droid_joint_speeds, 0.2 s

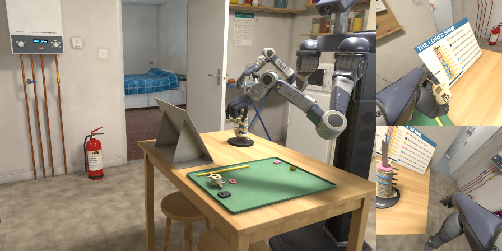R joints 101 60 -56 117 73 -95 0, 352 -422 1039, 0 0 -100, 100 0 0, 96, tips 15 -12 123, 21 106 124, 4 106 125, -13 107 122, -28 104 102. L joints 46 47 -62 102 41 -77 40, 538 132 960, 1 -36 -93, -100 0 -1, 33, tips 15 -13 124, 15 -78 125, 7 -44 63, -10 -42 56, -22 -41 51. Torso joints 582. Base. Camera 822 1497 1275, -5 -97 -25, -100 5 1

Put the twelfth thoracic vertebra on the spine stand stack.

[0.00, 0.00, 0.00, 0.00, 0.00, 0.00, 0.00, 0.00, 0.000, 0.000, 0.000, 0.000, 0.000, 0.000, 0.000, 0.000, 0.000, 0.000, 0.000, 0.000, 0.000, 0.000, 0.000, -0.63, 0.33, 0.10, 0.32, -0.17, -0.48, 0.86, 0.81, 0.000, 0.000, 0.000, 0.000, 0.000, 0.000, 0.000, 0.000, 0.000, 0.000, 0.000, 0.000, 0.000, 0.000, 0.000, 0.001, 0.000, 0.000, 0.00]
